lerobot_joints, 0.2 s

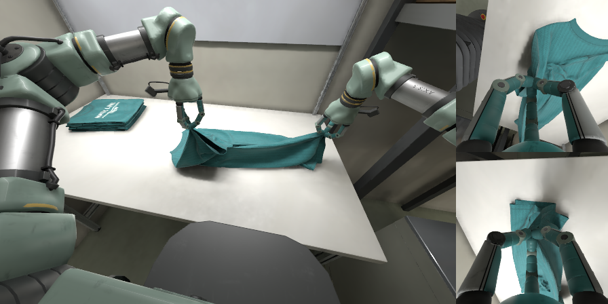R joints 98 37 -88 76 -128 105 34, 642 -265 143, 24 0 -97, -85 49 -21, 1, tips 0 -10 144, 8 3 143, -7 4 142. L joints 113 38 -96 91 -112 126 64, 496 217 213, -9 0 -100, 57 82 -5, 0, tips 0 7 142, 7 0 142, -4 -3 143. Torso joints 262. Base. Camera 107 15 501, 70 14 -70, 19 -98 0
{"right_j1.pos": 98.3, "right_j2.pos": 37.2, "right_j3.pos": -88.1, "right_j4.pos": 75.6, "right_j5.pos": -127.6, "right_j6.pos": 105.4, "right_j7.pos": 34.2, "right_grip.pos": 1, "right_thumb_x.pos": 0.0, "right_thumb_y.pos": -9.6, "right_thumb_z.pos": 143.6, "right_index_x.pos": 7.9, "right_index_y.pos": 3.5, "right_index_z.pos": 142.6, "right_middle_x.pos": -7.0, "right_middle_y.pos": 3.5, "right_middle_z.pos": 142.0, "left_j1.pos": 113.2, "left_j2.pos": 38.0, "left_j3.pos": -96.3, "left_j4.pos": 90.5, "left_j5.pos": -111.8, "left_j6.pos": 125.5, "left_j7.pos": 64.2, "left_grip.pos": 0, "left_thumb_x.pos": 0.0, "left_thumb_y.pos": 6.6, "left_thumb_z.pos": 142.0, "left_index_x.pos": 7.0, "left_index_y.pos": 0.1, "left_index_z.pos": 141.6, "left_middle_x.pos": -4.2, "left_middle_y.pos": -3.2, "left_middle_z.pos": 142.7, "t1.pos": 261.6, "forward.pos": 0.0, "left.pos": 0.0, "turn_left.pos": 0.0}

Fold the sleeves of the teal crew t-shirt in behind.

{"right_j1.pos": 98.5, "right_j2.pos": 39.0, "right_j3.pos": -89.0, "right_j4.pos": 79.5, "right_j5.pos": -127.0, "right_j6.pos": 106.8, "right_j7.pos": 33.0, "right_grip.pos": 17, "right_thumb_x.pos": 0.0, "right_thumb_y.pos": 13.2, "right_thumb_z.pos": 127.7, "right_index_x.pos": -21.0, "right_index_y.pos": -11.5, "right_index_z.pos": 117.7, "right_middle_x.pos": 20.8, "right_middle_y.pos": -11.4, "right_middle_z.pos": 118.1, "left_j1.pos": 113.7, "left_j2.pos": 38.4, "left_j3.pos": -96.1, "left_j4.pos": 91.9, "left_j5.pos": -111.3, "left_j6.pos": 126.4, "left_j7.pos": 64.9, "left_grip.pos": 18, "left_thumb_x.pos": 0.0, "left_thumb_y.pos": -13.1, "left_thumb_z.pos": 127.8, "left_index_x.pos": -20.6, "left_index_y.pos": 12.3, "left_index_z.pos": 118.2, "left_middle_x.pos": 22.3, "left_middle_y.pos": 13.1, "left_middle_z.pos": 116.7, "t1.pos": 261.6, "forward.pos": -0.1, "left.pos": 0.1, "turn_left.pos": 0.0}
